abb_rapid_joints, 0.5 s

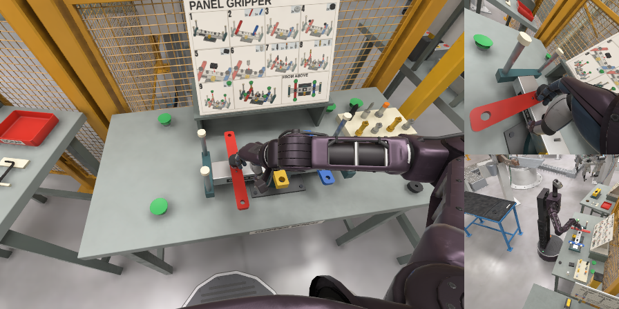R joints 64 56 -88 132 37 -59 52, 407 -98 106, 1 0 -100, 83 56 1, 40, tips 13 10 104, 18 63 105, 3 62 104, -8 34 55, -18 32 50. Torso joints 721. Base. Head -8 55. Camera 121 -17 604, 57 -8 -82, -14 -99 0
MoveAbsJ [63.9,56.4,-88.5,131.6,36.7,-58.8,51.5], vmax, fine, tool0;
g_MoveTo 39.5;
Set_thumb [12.9,10.4,104.1];
Set_index [18.3,62.9,105.3];
Set_middle [3.1,62.2,104.1];
Set_ring [-8.0,34.2,54.9];
Set_little [-17.8,32.3,49.8];
Set_torso [721.5];
Set_base [0.0,0.0,0.0];
Set_head [-8.1,55.0];

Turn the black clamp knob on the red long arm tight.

MoveAbsJ [65.6,50.0,-88.5,125.0,39.2,-58.4,50.2], vmax, fine, tool0;
g_MoveTo 47.6;
Set_thumb [13.0,10.5,104.1];
Set_index [19.5,68.0,105.3];
Set_middle [5.8,73.9,105.7];
Set_ring [-8.0,34.3,54.5];
Set_little [-17.6,32.1,49.4];
Set_base [-0.3,0.4,0.1];
Set_head [-8.0,54.9];
